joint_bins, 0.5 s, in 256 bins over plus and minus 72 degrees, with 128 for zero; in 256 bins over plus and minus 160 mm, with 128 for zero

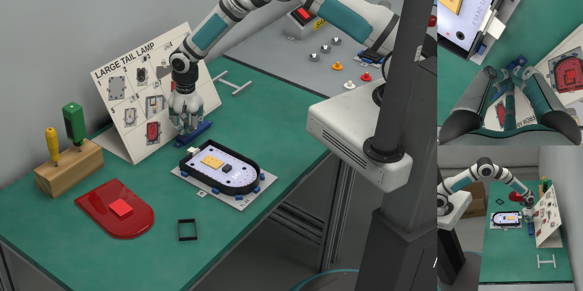R joints -32 58 84 0 38 30, 571 322 52, 0 0 -100, 100 5 0, 5, tips 0 -10 146, 10 -3 146, 6 9 145, -6 9 145, -10 -3 146. Torso joints 780. Base. Camera -697 1049 1140, 65 -44 -62, -55 -84 2

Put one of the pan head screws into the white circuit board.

113 103 170 128 111 112 0 128 128 128 128 128 128 128 128 128 128 128 128 128 128 128 128 128 128 128
